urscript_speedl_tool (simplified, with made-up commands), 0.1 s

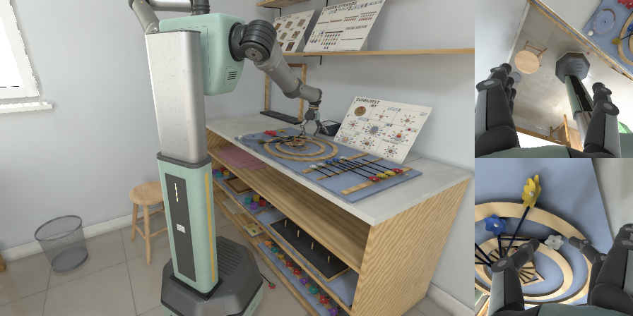R 442 453 1484, -6 100 -1, 100 6 6, 48, tips 0 -34 145, 23 101 131, 0 32 146, -23 102 129. L -219 43 1557, 0 100 0, 84 0 -54, 126, tips 0 76 145, 23 -74 147, 0 -74 147, -23 -74 147. Base. Camera 1308, -1 38 92, 100 2 0

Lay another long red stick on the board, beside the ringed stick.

right: speedl(in_tool([0.004, -0.046, -0.021, -0.06, 0.00, -0.17]), a=5)
right: rq_move(158)
right: set_thumb([0.000, 0.015, 0.000])
right: set_index([0.000, 0.000, 0.000])
right: set_middle([0.000, 0.000, 0.000])
right: set_ring([0.000, 0.000, 0.000])
left: speedl(in_tool([0.000, 0.000, 0.000, 0.00, 0.00, 0.00]), a=5)
left: rq_move(0)
left: set_thumb([0.000, 0.000, 0.000])
left: set_index([0.000, 0.000, 0.000])
left: set_middle([0.000, 0.000, 0.000])
left: set_ring([0.000, 0.000, 0.000])
set_base([0.000, 0.000, 0.00])
